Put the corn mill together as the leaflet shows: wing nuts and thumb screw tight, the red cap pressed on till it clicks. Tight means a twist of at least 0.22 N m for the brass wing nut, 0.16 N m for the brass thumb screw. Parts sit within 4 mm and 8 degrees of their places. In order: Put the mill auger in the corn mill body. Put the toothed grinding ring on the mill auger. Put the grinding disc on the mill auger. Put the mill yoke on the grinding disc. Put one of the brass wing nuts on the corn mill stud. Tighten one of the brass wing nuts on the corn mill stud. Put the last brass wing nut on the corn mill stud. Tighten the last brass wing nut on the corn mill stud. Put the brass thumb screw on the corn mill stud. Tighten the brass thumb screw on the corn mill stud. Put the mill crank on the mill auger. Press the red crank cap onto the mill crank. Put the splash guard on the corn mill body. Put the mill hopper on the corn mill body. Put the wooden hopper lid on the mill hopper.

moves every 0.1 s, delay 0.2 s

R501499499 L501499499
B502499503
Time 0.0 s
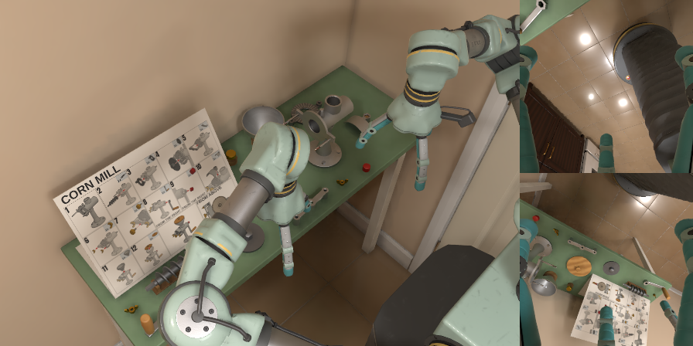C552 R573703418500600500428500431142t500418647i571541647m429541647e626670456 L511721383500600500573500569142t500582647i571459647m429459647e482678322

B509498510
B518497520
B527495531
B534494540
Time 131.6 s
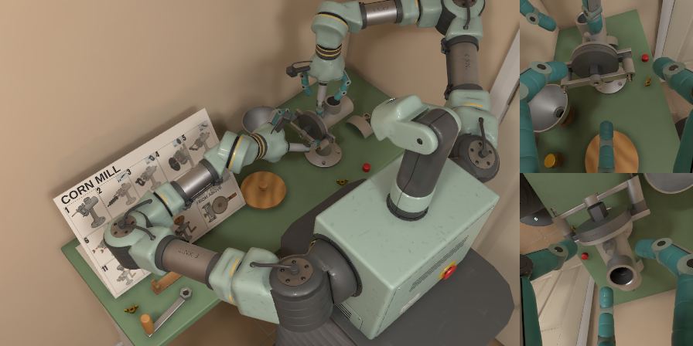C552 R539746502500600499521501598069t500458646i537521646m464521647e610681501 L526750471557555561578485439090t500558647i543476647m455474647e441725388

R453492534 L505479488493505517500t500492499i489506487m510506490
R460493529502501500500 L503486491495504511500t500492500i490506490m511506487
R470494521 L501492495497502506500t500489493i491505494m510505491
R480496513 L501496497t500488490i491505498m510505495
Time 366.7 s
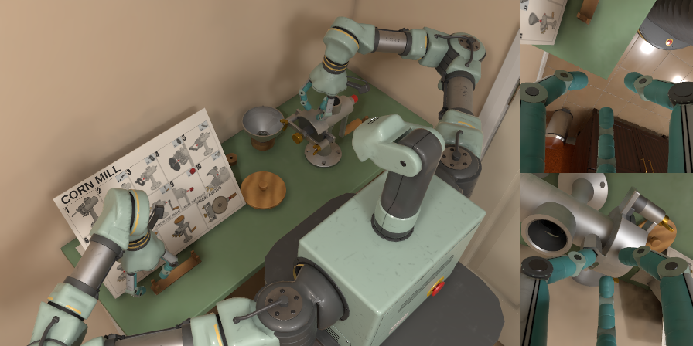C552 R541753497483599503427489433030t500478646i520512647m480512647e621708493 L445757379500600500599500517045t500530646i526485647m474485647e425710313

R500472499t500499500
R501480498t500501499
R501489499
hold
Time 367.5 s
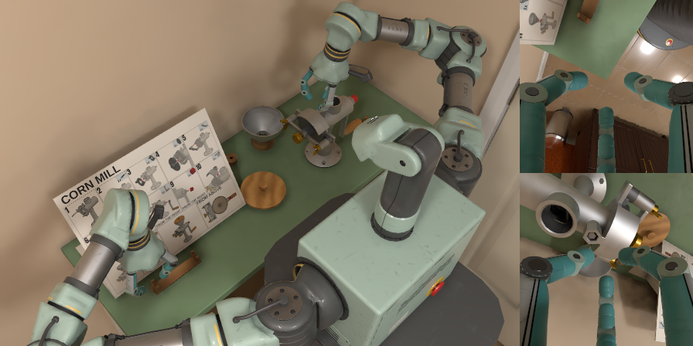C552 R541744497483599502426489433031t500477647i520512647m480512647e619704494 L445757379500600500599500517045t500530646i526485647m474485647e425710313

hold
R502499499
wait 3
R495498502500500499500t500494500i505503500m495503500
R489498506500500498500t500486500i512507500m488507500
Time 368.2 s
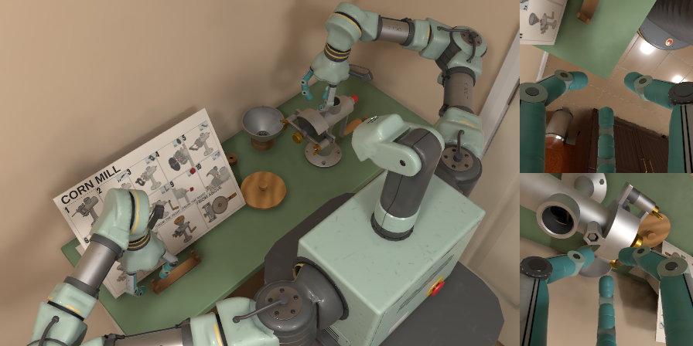C552 R542744497483599502427489433031t500477647i520512647m480512647e620704494 L445757379500600500599500517045t500530646i526485647m474485647e425710313

R483498509500500498500t500479500i519511500m482510500
R482499510500500498500t500476500i522513500m478512500
R483499510500500498500t500475500i523513500m477513500
R484498509500500498500t500474499i524514499m476514499
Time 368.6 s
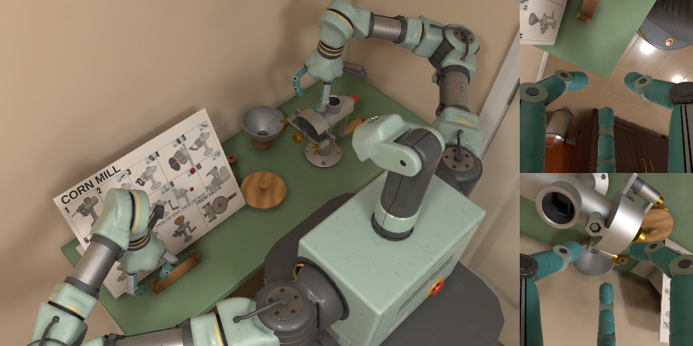C552 R537744500485599502426490433073t500455647i538522647m462522647e614703495 L445757379500600500599500517045t500530646i526485647m474485647e425710313

R484498509500500498500t500475500i523513499m477514499
R483498509500500498500t500484500i516509499
R483498510500500498500t500492500
R483498510500500498500
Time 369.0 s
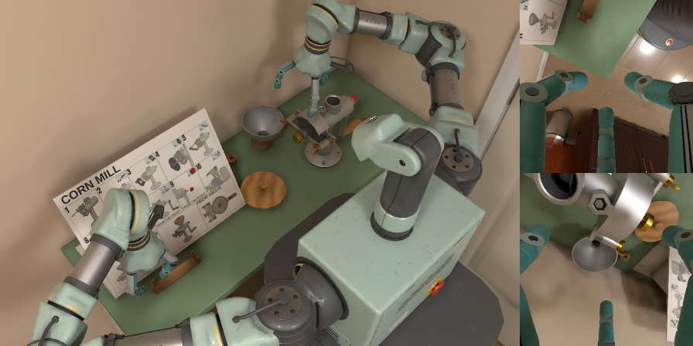C552 R531744503488599501426492433137t500423647i566538647m434538647e606702496 L445757379500600500599500517045t500530646i526485647m474485647e425710313

R483498510500500498500
R484498509500500498500
R484498509500500498500
R484499509500500497500
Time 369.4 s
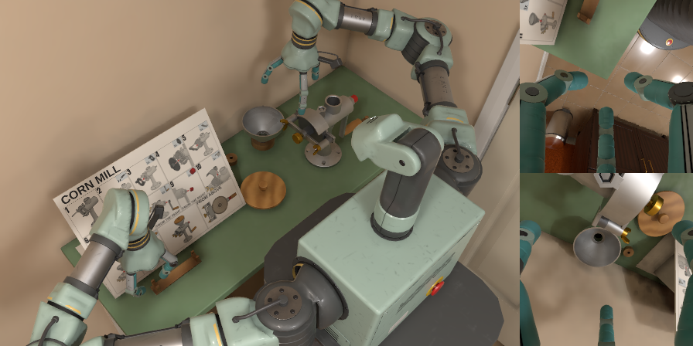C552 R524744507491600501426494433142t500421647i568540646m432540647e598700497 L445757379500600500599500517045t500530646i526485647m474485647e425710313

R484499510
R483499510501500498500
R484500510501500498500
R484502509500500497500
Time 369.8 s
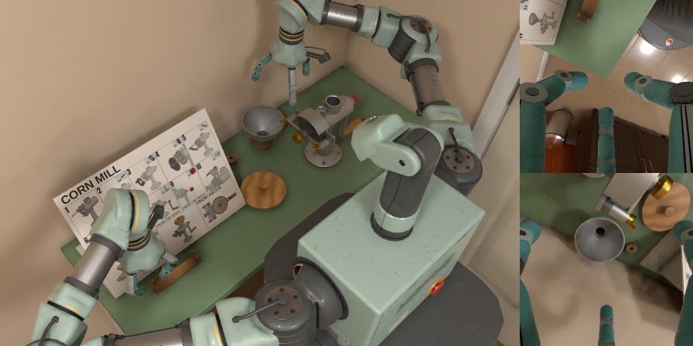C552 R518744511494600500426496433142t500421647i569540646m432540647e590698496 L445757379500600500599500517045t500530646i526485647m474485647e425710313

R485505508
R486509507500500498500
R488512506
R490514505500500499500
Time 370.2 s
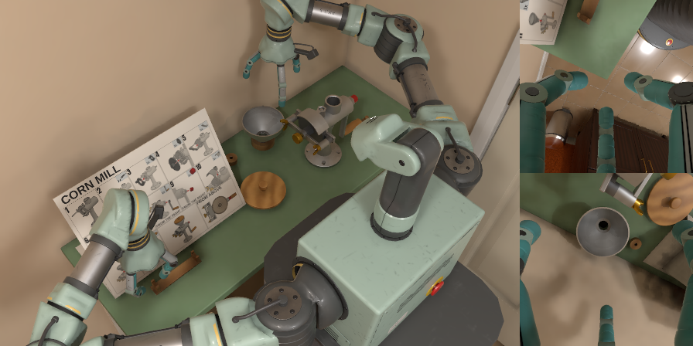C552 R513746514497600500426498433142t500421647i569540646m432540647e582698496 L445757379500600500599500517045t500530646i526485647m474485647e425710313

R492516504500500499500
R494517503
R495518502
R496518502
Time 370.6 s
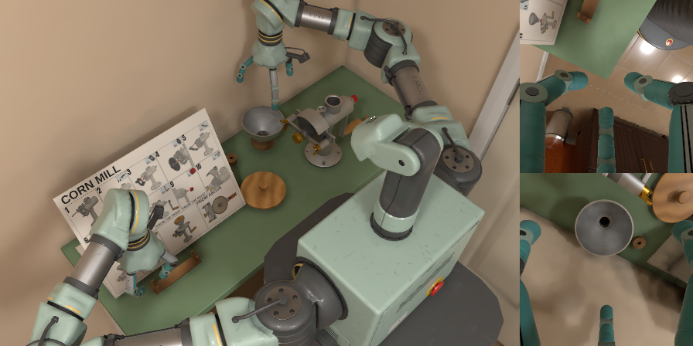C552 R509752516499600500426499433142t500421647i569540646m432540647e577701495 L445757379500600500599500517045t500530646i526485647m474485647e425710313

R497518501500500499500
R498519501
R498519500
R499520501
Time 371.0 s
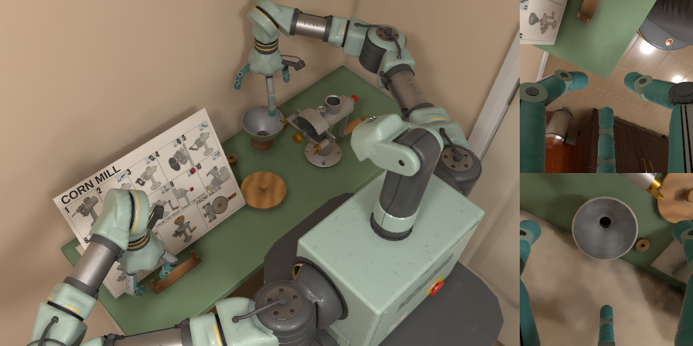C552 R507758517500600500426500433142t500421647i569540646m432540647e575704495 L445757379500600500599500517045t500530646i526485647m474485647e425710313

R499520501
R500520500
R500520500
R501520499
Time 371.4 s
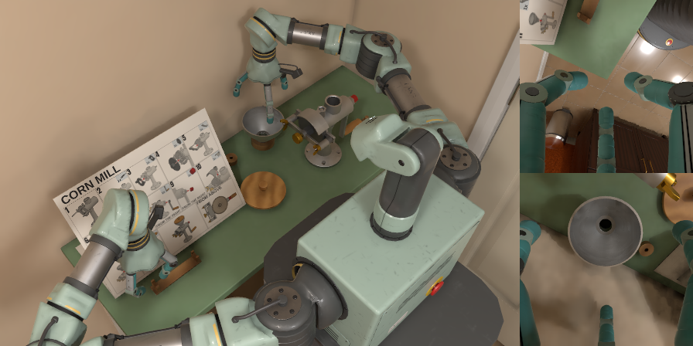C552 R506766517500600500426500433142t500421647i569540646m432540647e574709495 L445757379500600500599500517045t500530646i526485647m474485647e425710313

R501520500
R501517499
R501511500
hold
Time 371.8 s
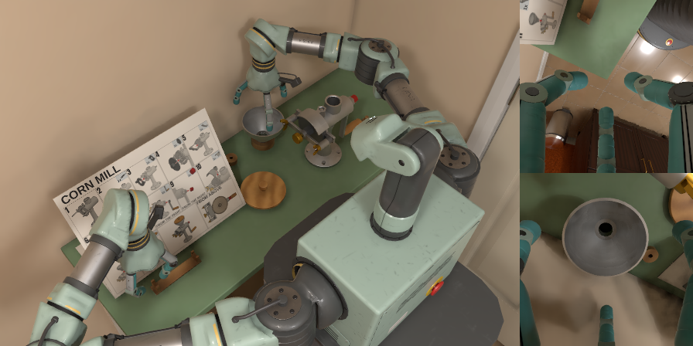C552 R506774518500600500426500433142t500421647i569540646m432540647e573714494 L445757379500600500599500517045t500530646i526485647m474485647e425710313

hold
R501499499
hold
R501501499
R501508499
R502517499
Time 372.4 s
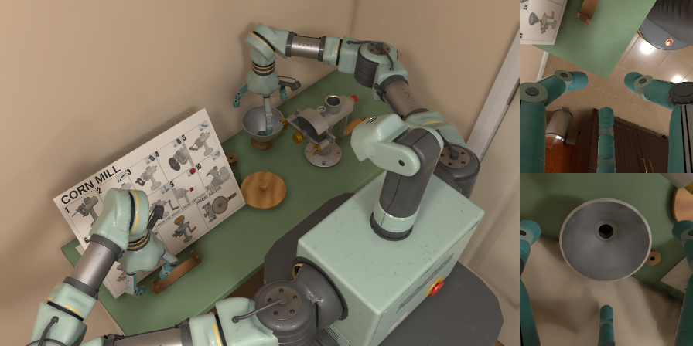C552 R506775518500600500426500433142t500421647i569540646m432540647e573715494 L445757379500600500599500517045t500530646i526485647m474485647e425710313

R502523499
R501523499
R501522499
R501518499
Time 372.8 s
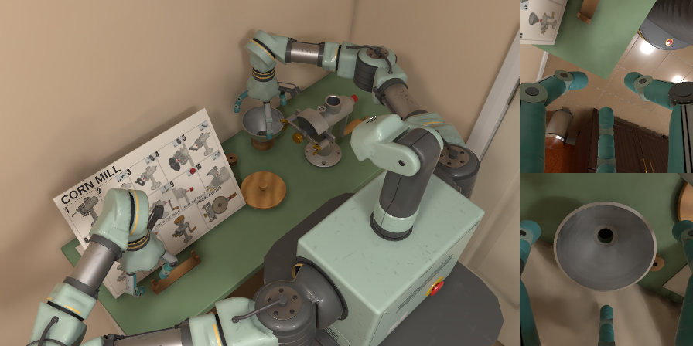C552 R506782517500600500426500433142t500421647i569540646m432540647e573719494 L445757379500600500599500517045t500530646i526485647m474485647e425710313

R502512499
hold
hold
hold
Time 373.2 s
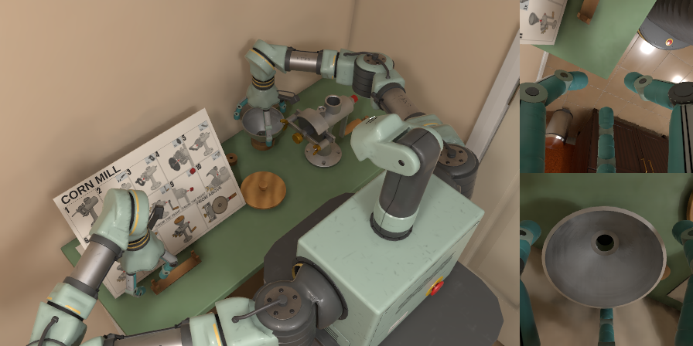C552 R506788517500600500426500433142t500421647i569540646m432540647e573722493 L445757379500600500599500517045t500530646i526485647m474485647e425710313

R501499500
hold
Rt500505500i495497500m504497500
hold
Rt500504500i496497500m504498500
Rt500503500i496498500m504498500
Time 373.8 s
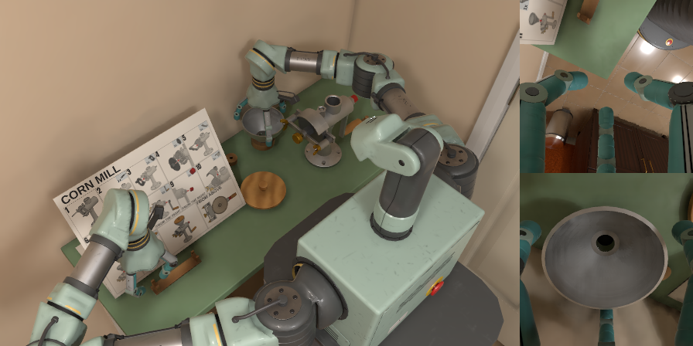C552 R506788517500600500426500433136t500424647i565538647m435538647e573722493 L445757379500600500599500517045t500530646i526485647m474485647e425710313

Ri496498500m504498500
Rt500502500i496498500m504498500
Rt500503500i496498500m504498500
Rt500503500i496497500m504498500
Rt500503500i496497500m504498500
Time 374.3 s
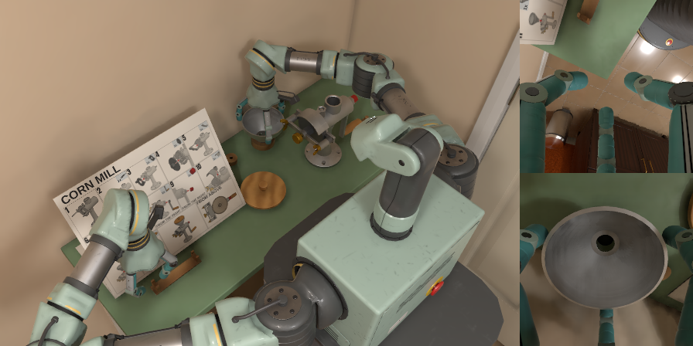C552 R506788517500600500426500433123t500429647i559534647m441535647e573722493 L445757379500600500599500517045t500530646i526485647m474485647e425710313

Rt500498500i496497500m499500500
Rt500503501i495497501m504497501
Rt500510501i488493501m513492501
Rt500517501i481489501m521488501
Rt500517501i480489500m521488500
Rt500515501i480488500
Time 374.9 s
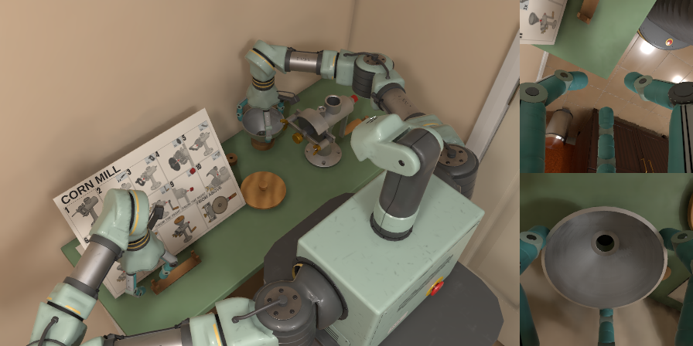C552 R506788517500600500426500433115t500432647i555532647m444533647e573722493 L445757379500600500599500517045t500530646i526485647m474485647e425710313

Rm520487500
hold
Ri479488500m520486500
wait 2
R502488499
R502477499
R501467499
R502464499
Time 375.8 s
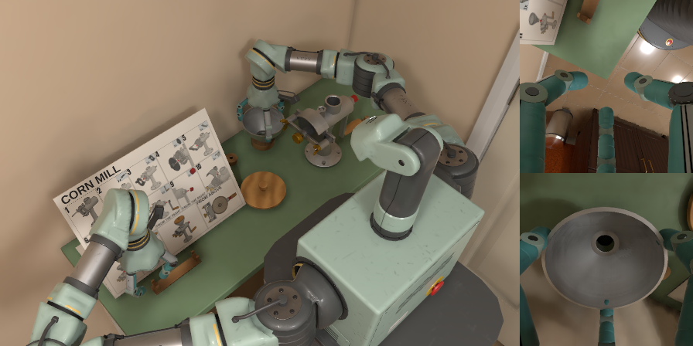C552 R506785518500600500426500433115t500432647i555532647m444533647e573720494 L445757379500600500599500517045t500530646i526485647m474485647e425710313

R504463498500502500500
R507461498500505500500
R512454497500511500500
R518445496500517500500
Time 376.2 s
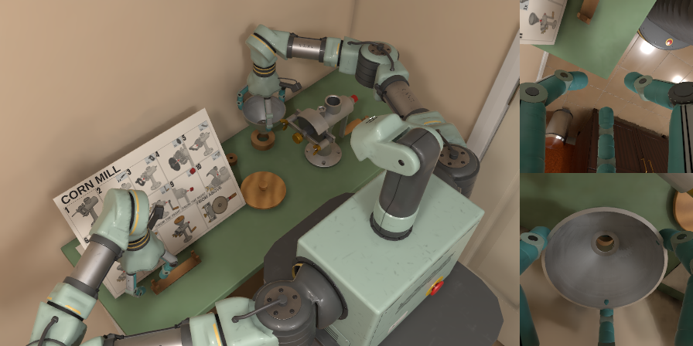C552 R507773517500600500424500435115t500432647i555532647m444533647e575713495 L445757379500600500599500517045t500530646i526485647m474485647e425710313

R522439495500521500500
R524436494500523500500
R524436494500523500500
R524436494500523500500
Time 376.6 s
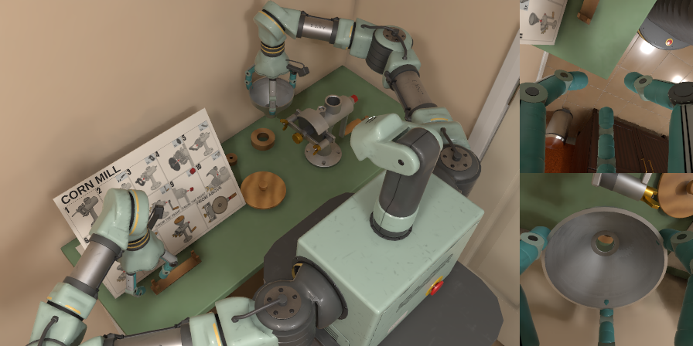C552 R514753516500600500411500454115t500432647i555532647m444533647e582702496 L445757379500600500599500517045t500530646i526485647m474485647e425710313

R526437494500523500500
R528439493500524500500
R533446492500526500500
R539458491500527500500
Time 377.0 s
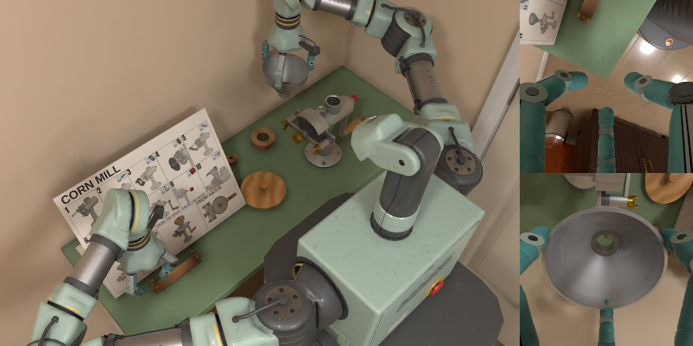C552 R523731514500600501402500482115t500432647i555532647m444533647e589690495 L445757379500600500599500517045t500530646i526485647m474485647e425710313

R548479490500526500500
R555499488499524500500
R554517488499520500500
R548525490500516499500
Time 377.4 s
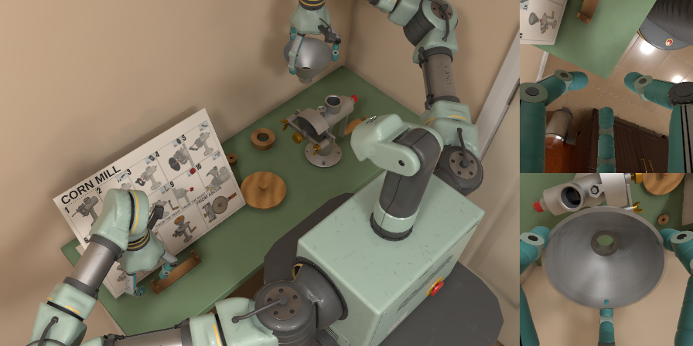C552 R538721510500600501401500514115t500432647i555532647m444533647e603686494 L445757379500600500599500517045t500530646i526485647m474485647e425710313

R535524492500512499500
R523517494500508499500
R511508496i480489500
hold
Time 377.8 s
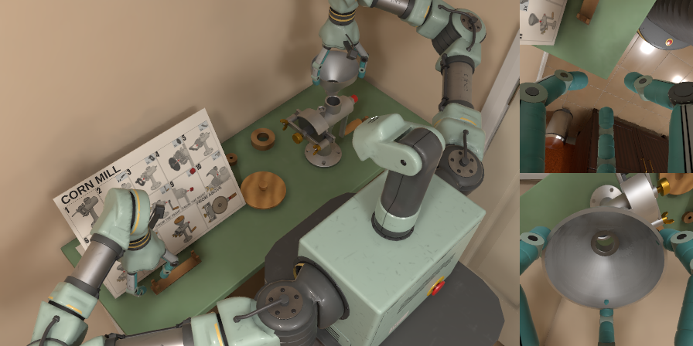C552 R552730508500600501405500530115t500432647i555532647m444533647e617694493 L446757379500600500599500517045t500530646i526485647m474485647e425710313

hold
hold
R501498499
R501499499
R501501499
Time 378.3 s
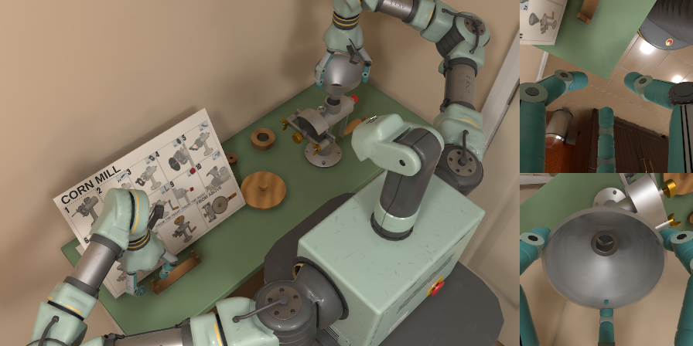C552 R553731507501600501405500531115t500432647i555532647m444533647e618695493 L445757379500600500599500517045t500530646i526485647m474485647e425710313

R500503499499500501500
R500504499
R500505499
R500505499500500501500
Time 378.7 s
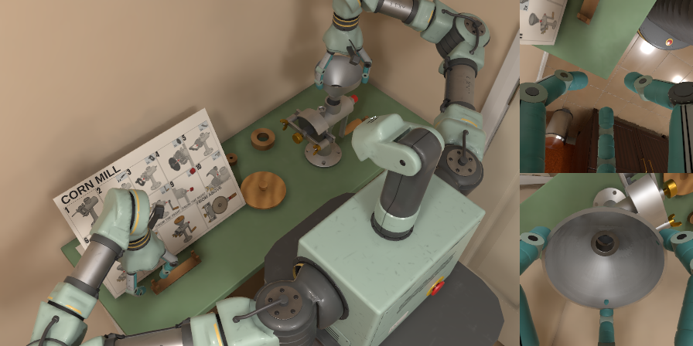C552 R553733507500600500405500531115t500432647i555532647m444533647e619696493 L445757379500600500599500517045t500530646i526485647m474485647e425710313

R500505499
R500505499
R501505498
R501505498
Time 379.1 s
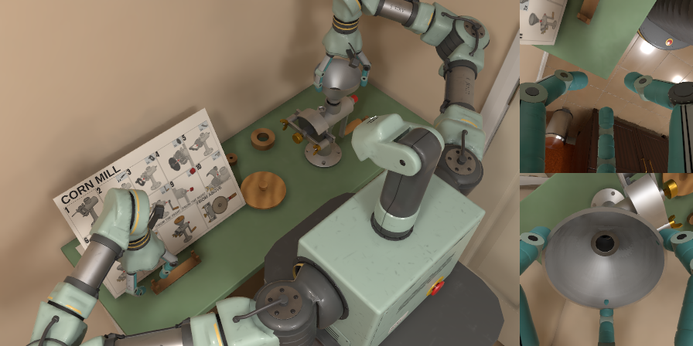C552 R553735507499600500405499531115t500432647i555532647m444533647e619698493 L445757379500600500599500517045t500530646i526485647m474485647e425710313

R501505498
R500505499
R501505499
R501505499
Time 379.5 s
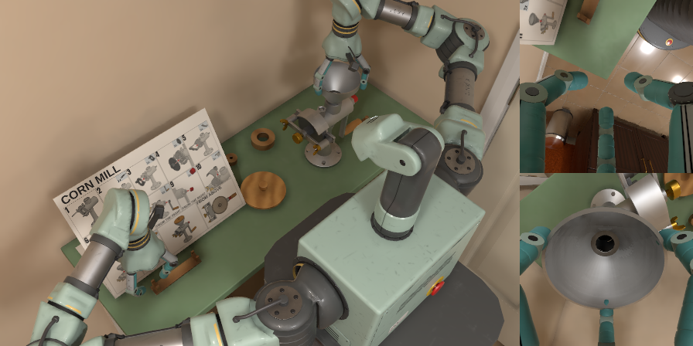C552 R553738507499600500405499531115t500432647i555532647m444533647e619699493 L445757379500600500599500517045t500530646i526485647m474485647e425710313

R501505499
R500505499
R500505499
R501503499
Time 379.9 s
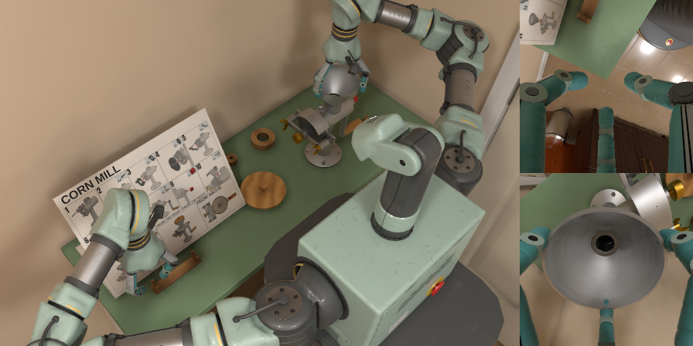C552 R553740507499600500405499531115t500432647i555532647m444533647e620701493 L445757379500600500599500517045t500530646i526485647m474485647e425710313

hold
R501498499
hold
hold
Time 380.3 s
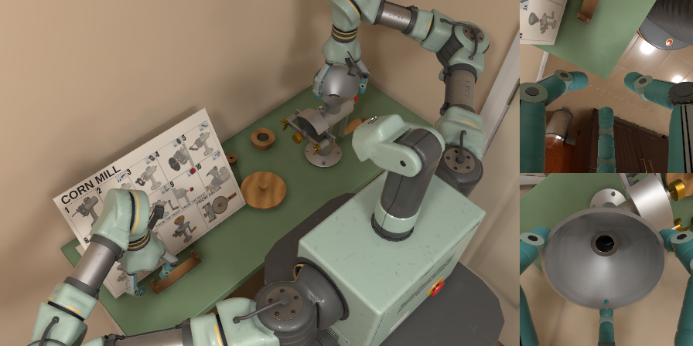C552 R553740507499600500405499531115t500432647i555532647m444533647e620701493 L445757379500600500599500517045t500530646i526485647m474485647e425710313

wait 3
R501499499t500508501i490494501m510493501
Rt500501500i500500501m500500501
Rt500498500i501501500m499501500
Rt500497500i502501500m498501500
Rt500496500i503501500m497501500
Rt500494500i508504500m493503500
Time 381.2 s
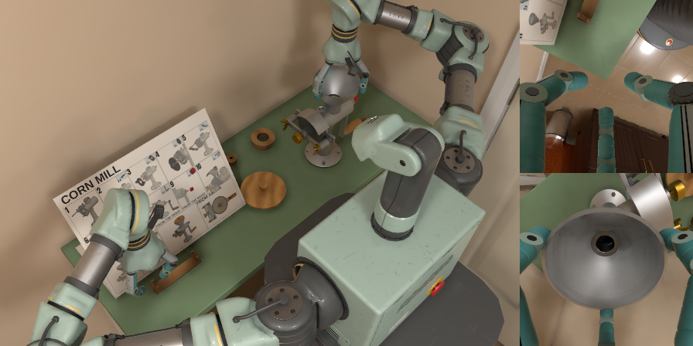C552 R553740507499600500405499531121t500429647i557534647m441535647e620701493 L445757379500600500599500517045t500530646i526485647m474485647e425710313

Rt500494500i509505500m493504500
hold
Rt500499500
hold
hold
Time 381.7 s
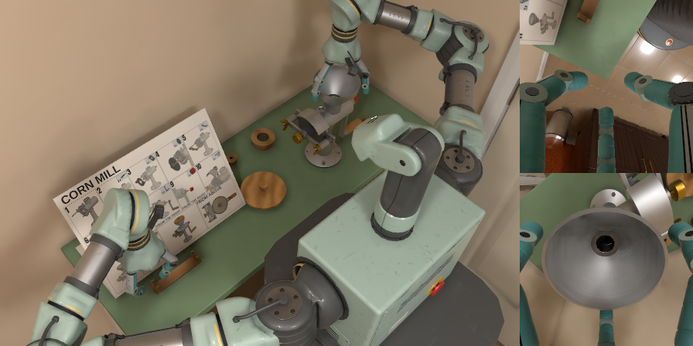C552 R553740507499600500405499531138t500423647i567539647m433539647e620701493 L445757379500600500599500517045t500530646i526485647m474485647e425710313

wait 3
R501492499
R501482499
R501473499
R500472499
R500478499
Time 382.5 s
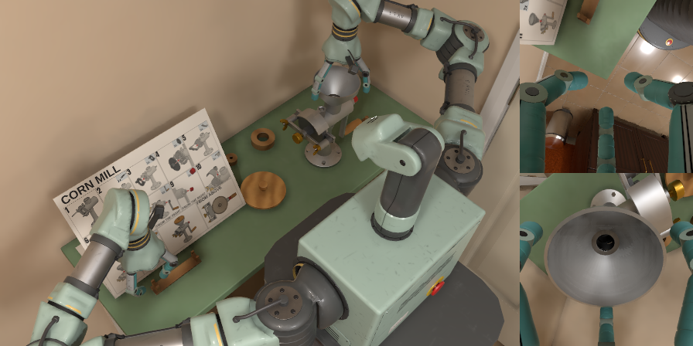C552 R553737507499600500405499531138t500423647i567539647m433539647e619698493 L445757379500600500599500517045t500530646i526485647m474485647e425710313

R500487499
hold
hold
hold
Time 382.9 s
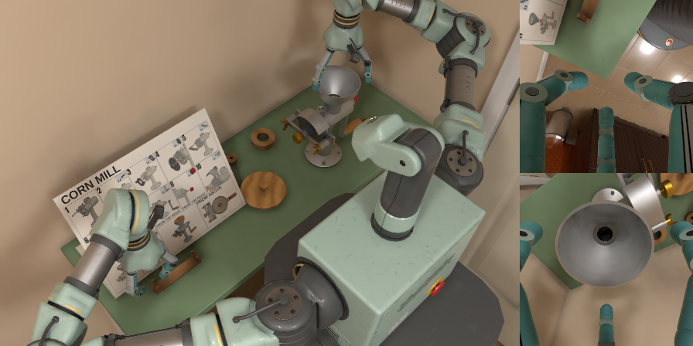C552 R553730507499600500405499531138t500423647i567539647m433539647e618695493 L445757379500600500599500517045t500530646i526485647m474485647e425710313

B498503495
B492512481
B484525462
B479536447
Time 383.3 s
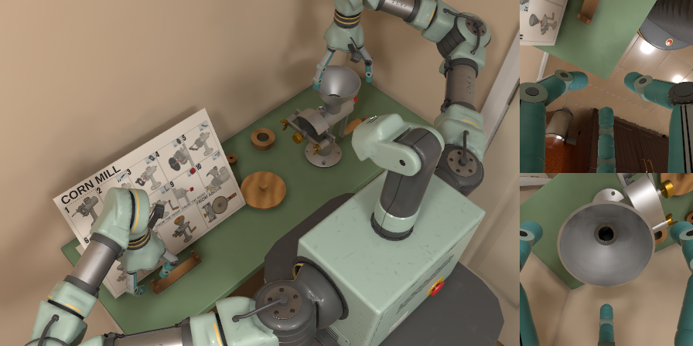C552 R555731507499600499406500533138t500423647i567539647m433539647e620695490 L445757380500600499599500515045t500530646i526485647m474485647e423710314

B476540442
R498496494 B478536447
B483527460
B491514478
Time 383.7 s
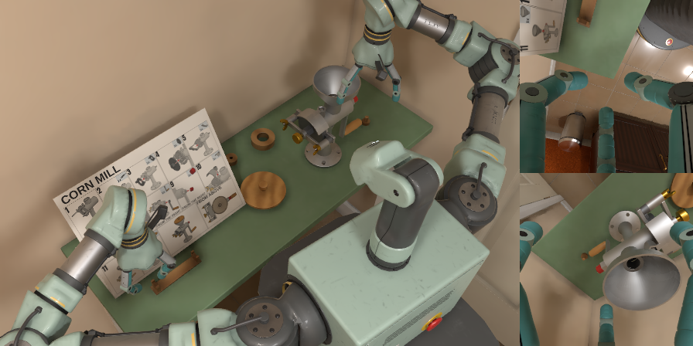C552 R571729486499600501412499547138t500423647i567539647m433539647e634695463 L443757378500600500600500500045t500530646i526485647m474485647e412710318

hold
hold
hold
hold
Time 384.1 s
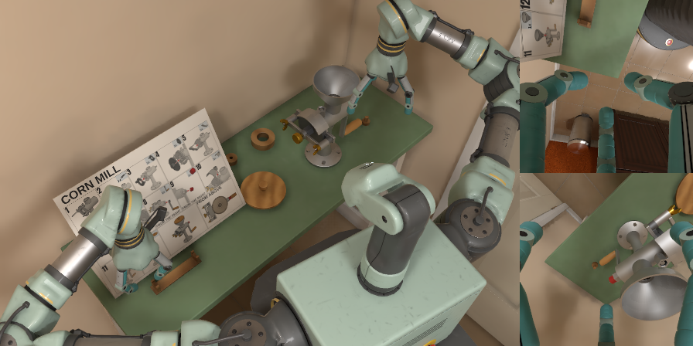C552 R575731485499600500414500551138t500423647i567539647m433539647e636695456 L443757382500600499600500496045t500530646i526485647m474485647e409710322

hold
hold
hold
hold
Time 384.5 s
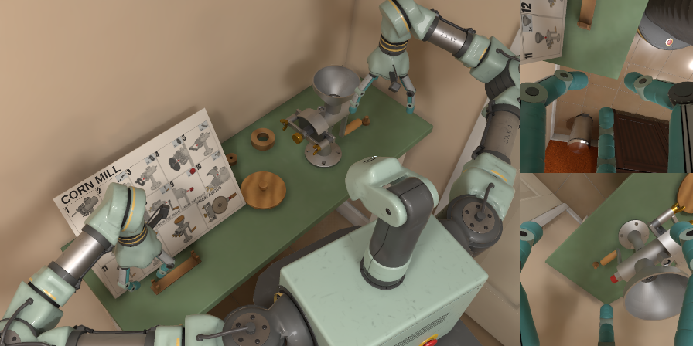C552 R575730483499600500414499550138t500423647i567539647m433539647e637695456 L443757380500600500600500496045t500530646i526485647m474485647e409710320

hold
hold
hold
R490497491500494500500t500504500i498499500m502499500
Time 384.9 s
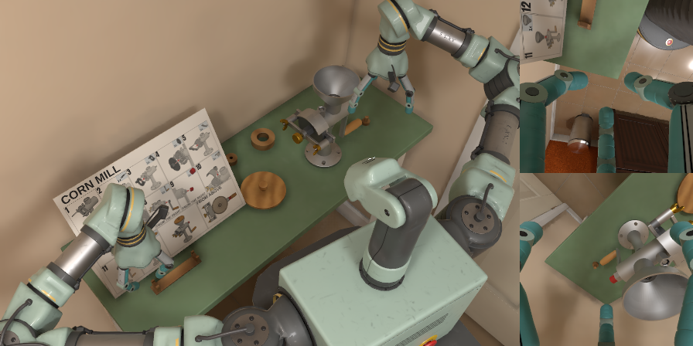C552 R575731484499600500414499550138t500423647i567539647m433539647e636695456 L443757381500600499600500496045t500530646i526485647m474485647e409710321

R478497485500487500500t500512500i491495500m509495500
R468497481500481500500t500512500i490494500m510494500
R465497479500479500500t500509500i491495500m509494500
R464497478500479500500t500505500i491495500m509494500
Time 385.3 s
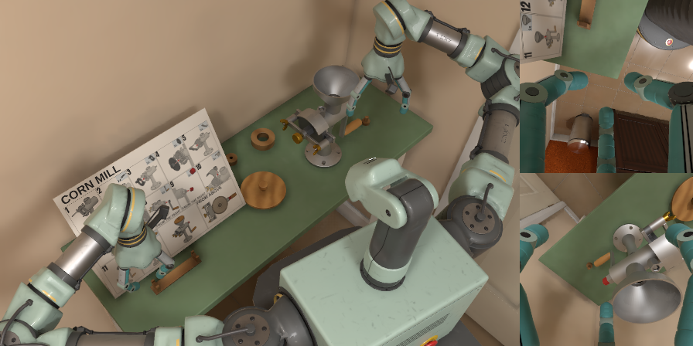C552 R569730480499600500408499539119t500433647i559534647m441534647e632694458 L443757381500600500600500496045t500530646i526485647m474485647e409710321

R464497478500479500500t500504500i491494500m510495500
R464498479500478500500t500505500i491494500m510495500
R464500480500478500500t500506500i491494500m510495500
R464504482500478500500t500508500i490495500m510494500
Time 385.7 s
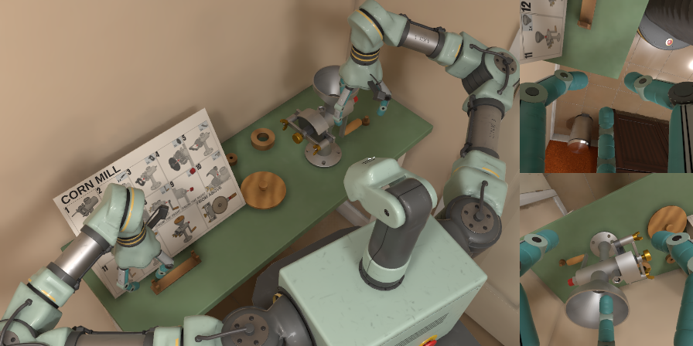C552 R556729473500600500401500514098t500440647i548528647m453528647e622692461 L443757381500600500600500496045t500530646i526485647m474485647e409710321

R464508485500478501500t500508500i490495500m510494500
R464512489500479501500t500508500i490494500m510494500
R464515492500481501500t500508500i489494500m511494500
R465519495500483500500t500511500i489494500m510494500
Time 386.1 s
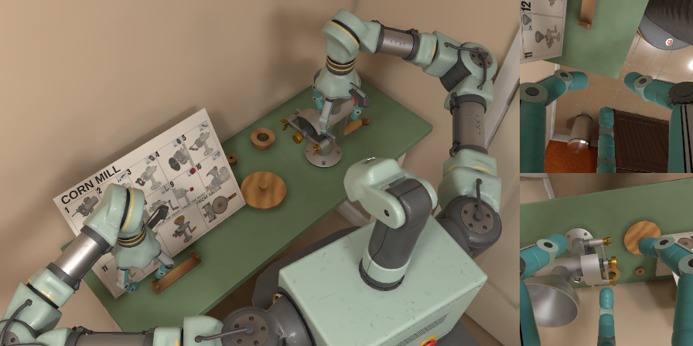C552 R543732468500600500401500486073t500450647i537521647m464521647e611693464 L443757381500600500600500496045t500530646i526485647m474485647e409710321

R466521497501484500500t500512500i495497500m505497500
R468523499501484500500t500512500i495497500m504497500
R469524500500484501500t500503499i497498499m503498499
R469525501500484501500t500507498i487492496m512493496
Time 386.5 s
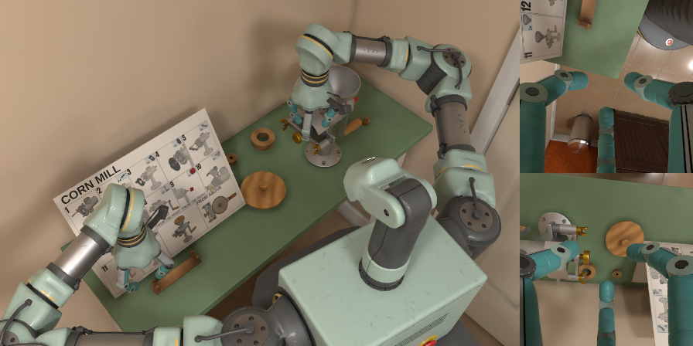C552 R530740467500600500406500466050t500464647i527516647m473516647e599696466 L443757381500600500600500496045t500530646i526485647m474485647e409710321

R470526501500484500500t500504500i499499500m501500500
R471527501501484500500
R474529501500484500500t500501500i501501500m499501500
R478530501500487501500t500502500i502502500m498501500
